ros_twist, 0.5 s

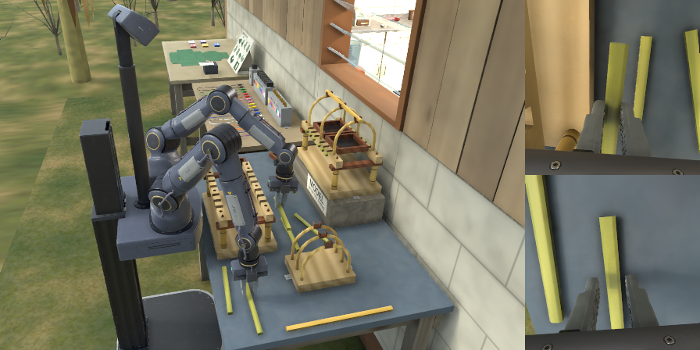R 283 -429 38, 0 0 -100, 100 0 0, 26. L 484 -82 125, -10 0 -99, 99 -4 -10, 15. Base. Camera 53 -1481 1093, 22 84 -50, 97 -24 1

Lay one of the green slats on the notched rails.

right_twist: {linear: {x: 0.000, y: 0.000, z: 0.000}, angular: {x: 0.00, y: 0.00, z: 0.00}}
right_gripper: {position: 0.026}
left_twist: {linear: {x: -0.026, y: 0.042, z: 0.194}, angular: {x: 0.00, y: -0.01, z: -0.55}}
left_gripper: {position: 0.000}
cmd_vel: {linear: {x: 0.000, y: 0.000}, angular: {z: 0.000}}
